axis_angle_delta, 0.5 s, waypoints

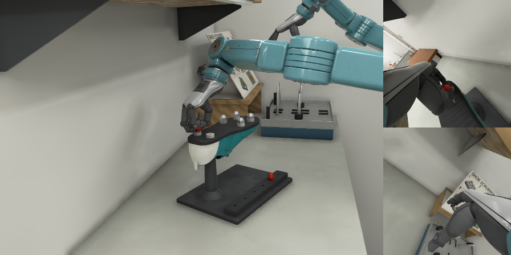R 533 -196 353, 0 0 -100, 100 0 0, 96, tips 15 -12 123, 21 106 124, 4 106 125. L 621 338 195, 0 0 -100, -23 -97 0, 6, tips 18 -31 106, 18 -61 107, 6 -43 71. Base. Camera 197 1125 470, 47 -84 -28, -88 -48 -5

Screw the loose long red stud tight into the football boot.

right position: 0.0 0.1 0.0
left position: 0.3 0.2 0.0; rotation: 0.00 0.00 -1.00 59.8; gripper: 0.0; thumb: 0.0 -0.5 -0.2; index: 0.1 0.4 -0.2; middle: 0.0 0.0 -0.6
base: 0.0 0.0 0.0
